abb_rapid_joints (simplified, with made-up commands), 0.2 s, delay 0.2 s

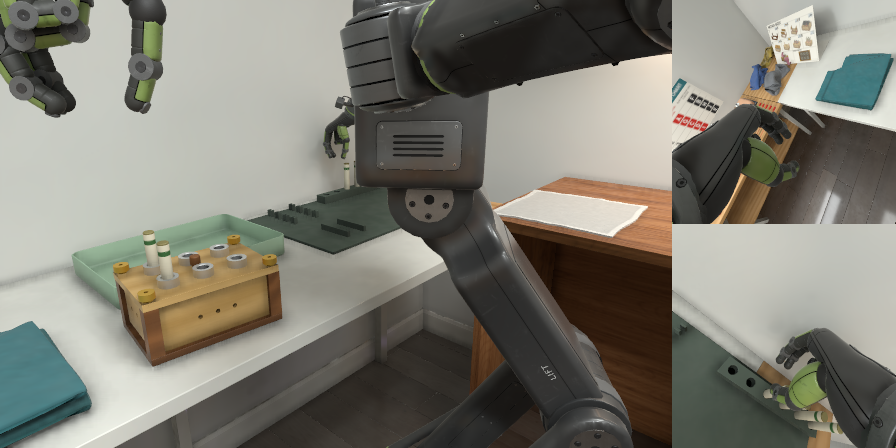R joints 78 98 -99 63 112 -36 -17, 325 -755 914, 0 0 -100, 89 -45 0, 30, tips 15 25 124, 24 69 125, 6 69 126, -10 40 66, -21 39 60. L joints 80 134 -45 128 107 -79 22, 202 478 1178, 1 1 -100, -94 -34 -1, 34, tips 15 -22 125, 24 -71 125, 6 -71 125, -10 -40 66, -21 -39 59. Torso joints 435. Base. Camera -26 768 1192, 22 -92 -31, -97 -22 -3
T_ROB_R: MoveAbsJ [77.7,98.1,-98.9,62.9,112.1,-36.3,-16.7], v10, fine, tool0;
T_ROB_R: g_MoveTo 29.5;
T_ROB_R: Set_thumb [14.5,24.6,123.9];
T_ROB_R: Set_index [24.0,69.0,125.3];
T_ROB_R: Set_middle [6.3,69.2,125.5];
T_ROB_R: Set_ring [-10.0,39.9,66.0];
T_ROB_R: Set_little [-21.4,39.0,59.5];
T_ROB_L: MoveAbsJ [80.5,134.0,-45.0,128.3,106.6,-79.3,21.9], v10, fine, tool0;
T_ROB_L: g_MoveTo 34.0;
T_ROB_L: Set_thumb [15.3,-22.2,124.5];
T_ROB_L: Set_index [23.5,-71.4,125.0];
T_ROB_L: Set_middle [5.9,-71.1,125.0];
T_ROB_L: Set_ring [-10.1,-40.2,65.9];
T_ROB_L: Set_little [-21.0,-39.3,59.0];
Set_torso [435.4];
Set_base [0.0,0.0,0.0];

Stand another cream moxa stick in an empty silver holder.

T_ROB_R: MoveAbsJ [78.0,95.4,-104.3,52.1,125.2,-35.7,-28.6], v300, fine, tool0;
T_ROB_R: Set_thumb [14.6,24.7,124.6];
T_ROB_R: Set_index [23.3,68.8,125.2];
T_ROB_R: Set_middle [6.3,69.3,125.5];
T_ROB_R: Set_ring [-10.0,39.9,66.1];
T_ROB_R: Set_little [-21.0,39.1,59.3];
T_ROB_L: g_MoveTo 33.6;
T_ROB_L: Set_thumb [15.9,-22.7,124.8];
T_ROB_L: Set_index [23.5,-71.6,125.0];
T_ROB_L: Set_middle [5.7,-71.4,124.6];
T_ROB_L: Set_ring [-10.2,-40.4,65.6];
T_ROB_L: Set_little [-21.3,-39.3,58.7];
Set_base [-0.1,0.0,0.0];
